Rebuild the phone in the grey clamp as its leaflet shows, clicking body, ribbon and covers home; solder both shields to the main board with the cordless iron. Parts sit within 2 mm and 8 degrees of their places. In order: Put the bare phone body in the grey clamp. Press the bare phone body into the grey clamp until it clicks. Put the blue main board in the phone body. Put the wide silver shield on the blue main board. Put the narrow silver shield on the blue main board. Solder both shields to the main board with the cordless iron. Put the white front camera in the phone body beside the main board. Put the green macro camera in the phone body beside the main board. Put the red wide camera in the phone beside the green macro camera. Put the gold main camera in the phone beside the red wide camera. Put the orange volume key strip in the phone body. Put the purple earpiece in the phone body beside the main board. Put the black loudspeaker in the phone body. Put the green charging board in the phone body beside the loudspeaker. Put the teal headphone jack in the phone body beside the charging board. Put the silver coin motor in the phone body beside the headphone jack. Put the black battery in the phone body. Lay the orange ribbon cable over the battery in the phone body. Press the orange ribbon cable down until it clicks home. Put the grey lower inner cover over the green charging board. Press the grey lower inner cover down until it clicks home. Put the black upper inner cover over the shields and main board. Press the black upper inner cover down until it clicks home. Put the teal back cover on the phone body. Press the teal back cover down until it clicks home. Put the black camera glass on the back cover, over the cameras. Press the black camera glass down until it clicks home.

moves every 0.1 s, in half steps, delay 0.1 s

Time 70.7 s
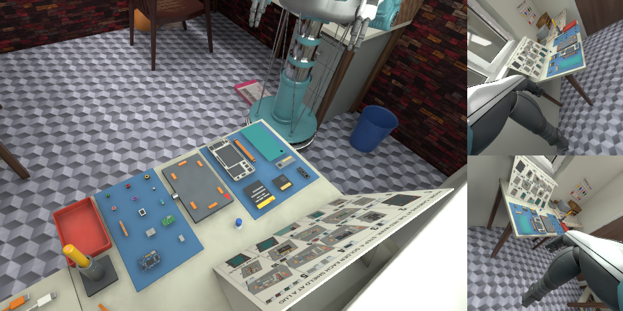C552 R530598484500600500470500405096t515488623i521606624m504606625e538602557 L609600462500600500530500595096t515512623i521394624m504394625e656601519

hold
B501499501
B503495503
B505490507
B508485511
B510481514
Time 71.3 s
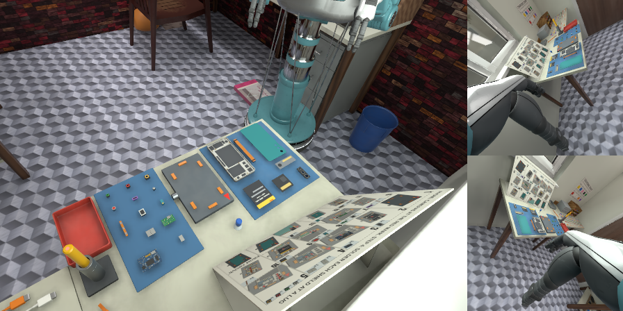C552 R528598483500600500472500404096t515488623i521606624m504606625e536602556 L607600462500600500528500596096t515512623i521394624m504394625e655601519

B513476517
B516471520
B518467523
B520464526
B523460529
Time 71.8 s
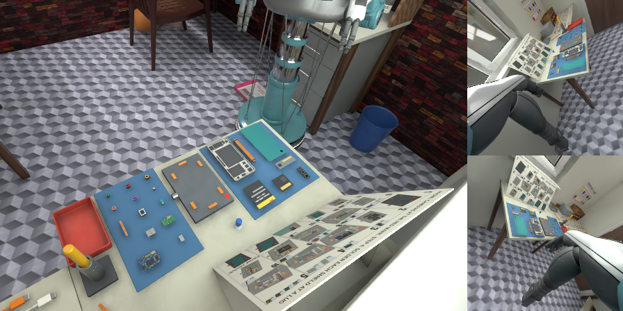C552 R517598473500600500479500402096t515488623i521606624m504606625e521602547 L598600459500600500521500598096t515512623i521394624m504394625e642602519

B525456532
B527453534
B529450536
B530447539
B531444541
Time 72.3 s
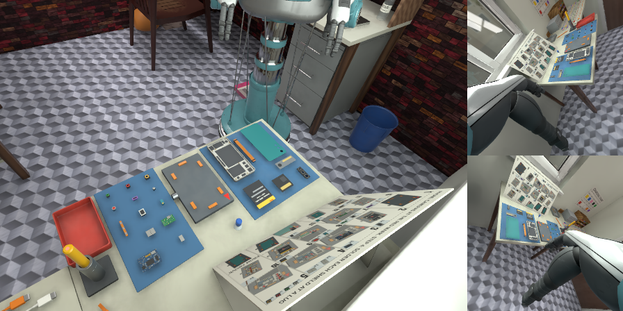C552 R501598455500600500492500400096t515488623i521606624m504606625e496602530 L583600451500600500508500600096t515512623i521394624m504394625e620602517

B533442542
B535441543
B536440544
B536438545
B536437545
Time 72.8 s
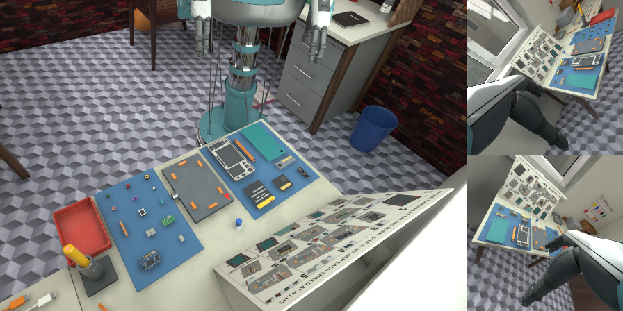C552 R484598430500600500508500400096t515488623i521606624m504606625e467602503 L565600439500600500492500600096t515512623i521394624m504394625e591602511

B536437545
B536437546
B537438546
B536438545
B535439544
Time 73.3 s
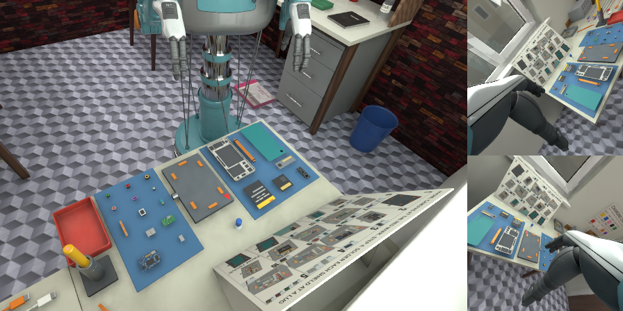C552 R471598400500600500526500403096t515488623i521606624m504606625e442602469 L549600424500600500474500597096t515512623i521394624m504394625e562602499

B535441543
B534442542
B532444541
B530446539
B529449537
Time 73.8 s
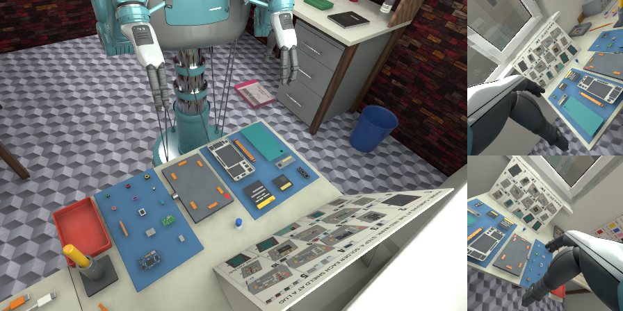C552 R464598371500600500541500409096t515488623i521606624m504606625e423602434 L537600407500600500459500591096t515512623i521394624m504394625e537602483

B528452535
B526456532
B523459530
B520463527
B518466524
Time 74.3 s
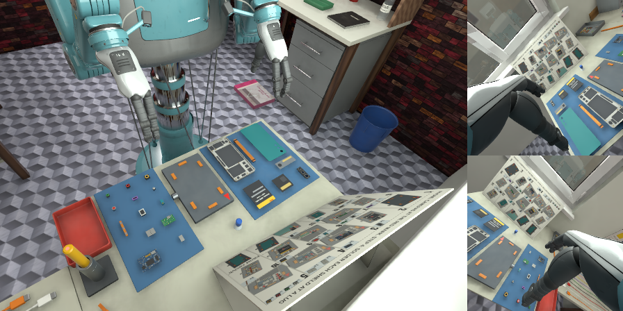C552 R461598348500600500552500415096t515488623i521606624m504606625e413602404 L530600392500600500448500585096t515512623i521394624m504394625e520602467

B516470521
B514475518
B511480515
B509484511
B506489508
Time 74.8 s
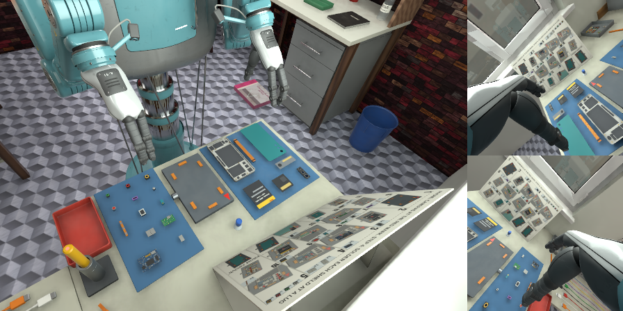C552 R461598334500600500558500419096t515488623i521606624m504606625e409602386 L526600384500600500442500581096t515512623i521394624m504394625e510601457

B503494504
hold
hold
hold
hold
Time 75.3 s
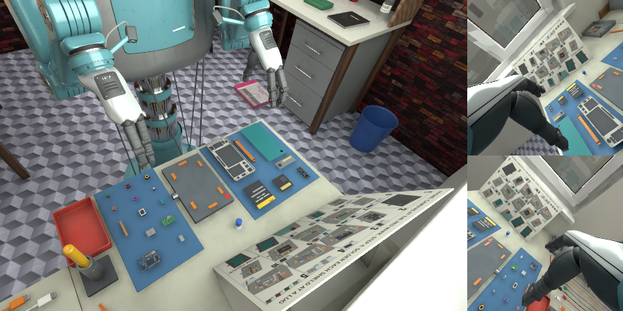C552 R461598333500600500559500419096t515488623i521606624m504606625e408602382 L526600383500600500441500581096t515512623i521394624m504394625e508601455

hold
R500508500e500508500 L500508500e494508499
R500524500e500524498 L500524500e486526497
R500542500e499540498 L500542500e483542496
R500552498e498546500 L500552500e480548497
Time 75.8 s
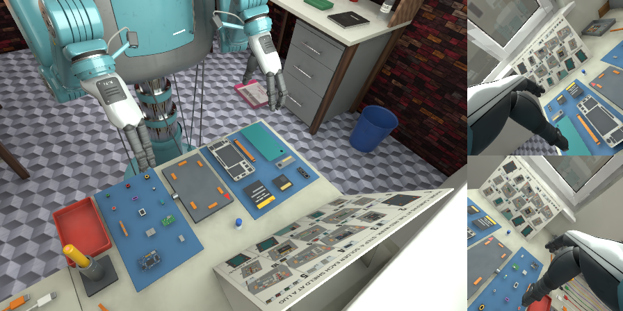C552 R461602333500600500559500419096t515488623i521606624m504606625e408604382 L526604383500600500441500581096t515512623i521394624m504394625e507604455

R500552500e498546501 L500552500e480548497
R500544500500500500500e500546498 L500544500500500500500e483546494
R500532500e507542489 L500532500e487544485
Re509528490 L500516500e487528485
Le490510491
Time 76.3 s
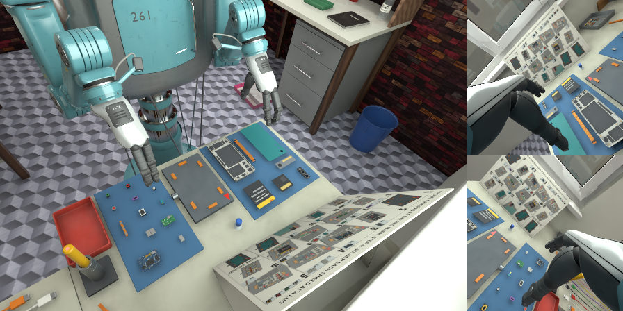C552 R461613332500600500559500419096t515488623i521606624m504606625e408616381 L526616383500600500441500581096t515512623i521394624m504394625e502617453

hold
hold
hold
R504510491500486500500e475500484 L495510495500516500500t500499500i500501500m500502500e521502515
R506520483500472500500e453496464 L488520491498530500500t500496501i500505501m500505500e544500531
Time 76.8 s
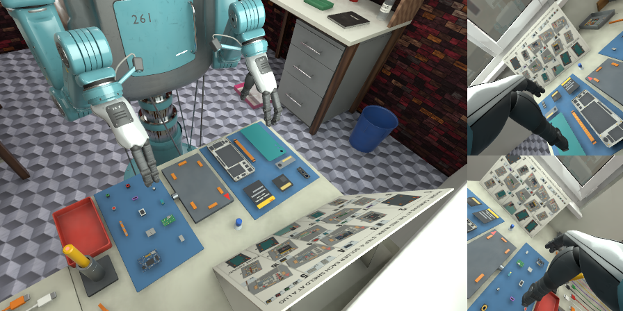C552 R462613332500600500560500420096t515488623i521606624m504606625e408617381 L525616383500600500442500581096t515512623i521394624m504394625e501618452

R507524479500466500500e445492456 L486524488498536500500i500505501e563498538
R508524477500464498500e447490456 L486524488500538500500t500493501i500506501m500505500e572492536
R508524477500464498500e457488465 L486524488500540502500t500496501i500503500m500501500e569488531
R508524477500464498500 L486524488500540502500t500491502i500505501m500502500e547490526
R507526479500464500500 L486524488500538502500t500499500i500501500m500502500e531492518
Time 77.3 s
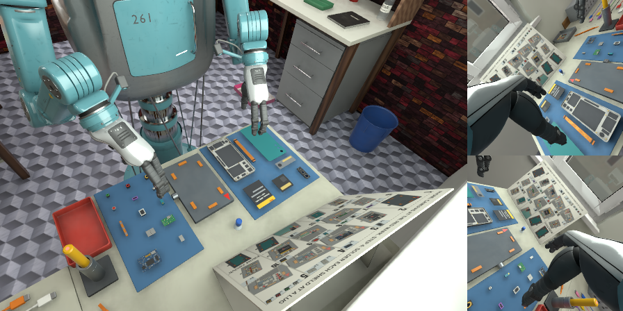C552 R464620326500600500582500443096t515488623i521606624m504606625e396615370 L522622380500600500473500596089t515505625i521402625m504400625e517616460

R507526479500462500500 L486524488498538501500t500494501i500503501e523494514
R507526479500462498500 L486526488498538500500t500488501i500508501m500505500
R507526479499464498500 L488526489500538500500t500502499i500499499m500502500
R507526479498464500500 L488526491500538502500t500499500i500501500m500502500
R509528482500464500500 L488526491498538501500t500508498i500495499m500499500
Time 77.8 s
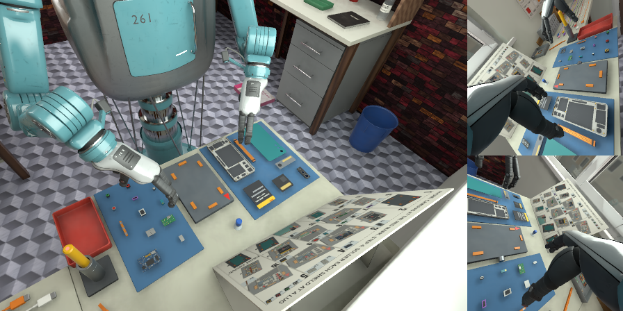C552 R466627321500600500597500475096t515488623i521606624m504606625e392612363 L518629377500600500509500600078t515497626i521407626m504404625e524614463

R507528481500464500500 L490526491498538500500t500505499
R507528481500464500500 L490526491500538500500
R506528483500464500500 L490526491500538502500
R506528483500464500500 L490526491500538502500i500499500
R506530485500464500500 L490528491500540500500
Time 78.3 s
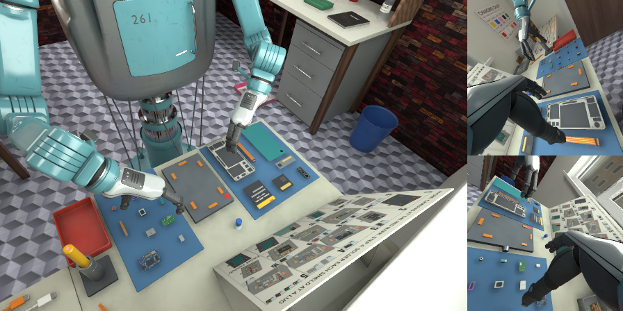C552 R467634316500600500600500509096t515488623i521606624m504606625e392608355 L515636374499600499543501590086t515504624i521403626m504403625e530612463

R506530485500464500500 L492528492498538500500
R505530487500464500500 L492528492498538501500
R505530487500464500500 L493530494500538500500
R505532489500466500500 L493530494500538500500
R504534491500470500500 L493528494500536500500
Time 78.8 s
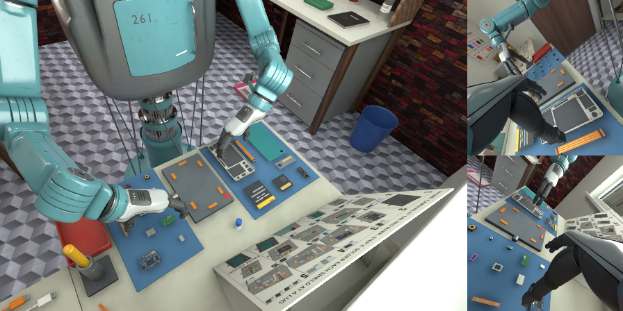C552 R469642312500600500591500541096t515488623i521606624m504606625e397604347 L513644372499600499572501569086t515504624i521403626m504403625e535609457

R502530492500482500500 L495528497500522500500
R502524492 L495526497
R501514496 L496516499
hold
hold
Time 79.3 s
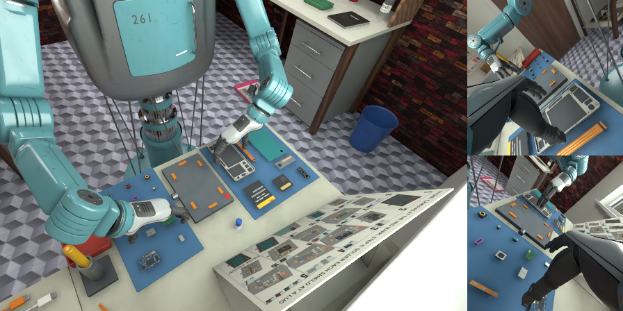C552 R469649310500600500586500551096t515488623i521606624m504606625e401602345 L511650371499600499581502559086t515504624i521403626m504403625e535609454

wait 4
Rm500499500
Ri498500500m500485500
Ri496500500m500453485
Ri495500500m501445465
Rm502457453
Ri498500500m502481463
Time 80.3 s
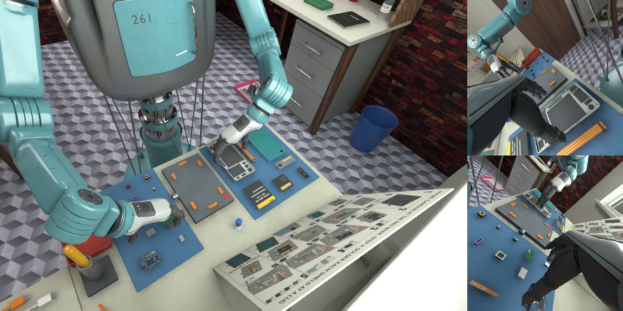C552 R469649310500600500586500551081t515488623i518606624m504563612e401602345 L512650371499600499581502559086t515504624i521403626m504403625e535609454

hold
hold
hold
L500510502e491504504
L499522506
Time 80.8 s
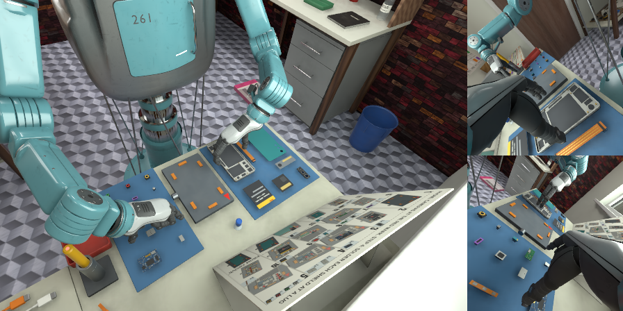C552 R469649310500600500586500551072t515488623i516605624m506544575e401602345 L512650371499600499581502559086t515504624i521403626m504403625e535609454

L499528506
L499526504
L500520502500500502500
L500514502
hold
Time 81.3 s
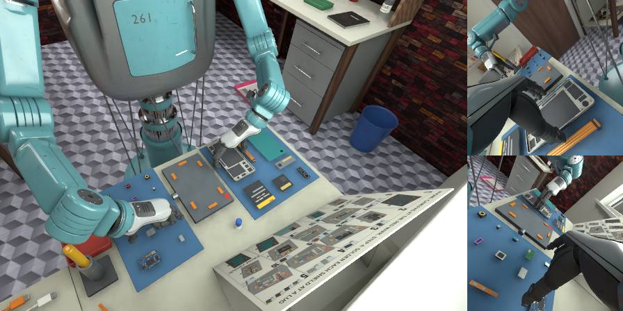C552 R469649310500600500586500551072t515488623i516605624m506544575e401602345 L511655372498600499581502559086t515504624i521403626m504403625e533610455

L502504500
hold
hold
Lt500499500i500502500m500503500
Lt500496500i500504500m500505500
Li500504500m500505500
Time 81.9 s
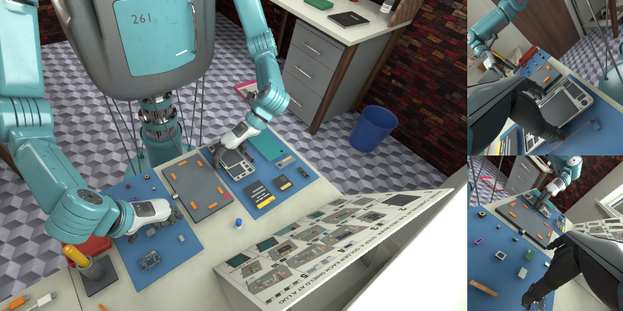C552 R469649310500600500586500551072t515488623i516605624m506544575e401602345 L511656372498600499581502559082t515501625i521404626m504404625e533610455

Lt500497500i500504500m500505500
Lt500496500i500504500m500505500
Li500504500m500505500
Lt500501500i500504500m499500500
Lt500499500i500501500m500501500
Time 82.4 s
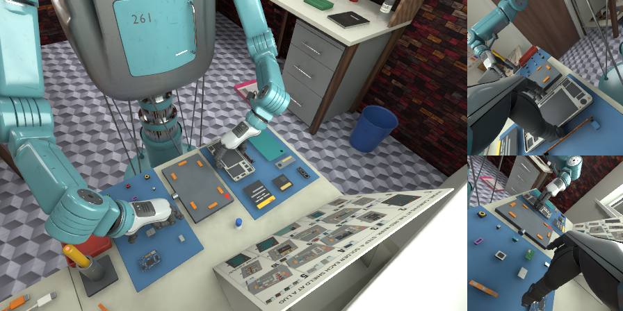C552 R469649310500600500586500551072t515488623i516605624m506544575e401602345 L511657373498600499581502559074t516498625i521409625m504410625e533610455

Lt500494500i500502500m500501500
Lt500489501i500504501m500503500
Lt500488501i500505501m500504500
L500494500t500489500i500507500m500505499
L500490500m500505500
